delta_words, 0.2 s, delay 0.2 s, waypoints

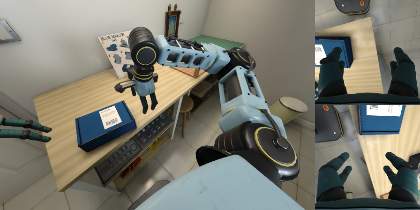R -59 306 312, -12 98 18, -51 -22 83, 80, tips 18 -48 131, 19 48 131, -19 48 131, -19 -48 131. L -395 297 119, 5 100 3, -85 5 -52, 112, tips 19 66 131, 19 -66 131, -19 -66 131, -19 66 131. Base. Head -36 47. Camera 1274, 0 73 68, 100 0 0

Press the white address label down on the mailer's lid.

R right 50 up 10 away 5 tipaway 2 tipleft 1 open 1t500500500i500500500m500500500r500500500 L right 1 tipaway 0t500500501i500501500m500500500r500501500 B500500500
